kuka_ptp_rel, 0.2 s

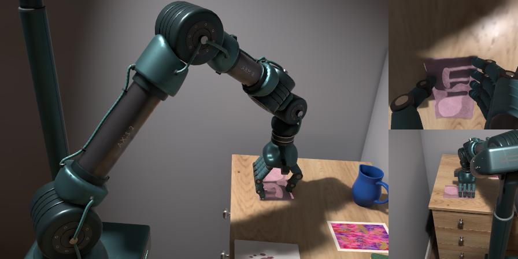R joints -34 34 100 -1 47 -148, 488 323 872, -2 0 -100, -100 -5 2, 60, tips 0 -40 144, 35 38 147, 12 38 147, -12 38 146, -35 38 146. Camera 343 -604 1532, -8 88 -47, 100 10 1

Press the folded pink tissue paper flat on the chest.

PTP_REL {A1 -1.32, A2 0.05, A3 -2.42, A4 -0.10, A5 2.36, A6 1.42}
GRIP(60.3)
SET_thumb({thumb_x 0.0, thumb_y -0.1, thumb_z 1.2})
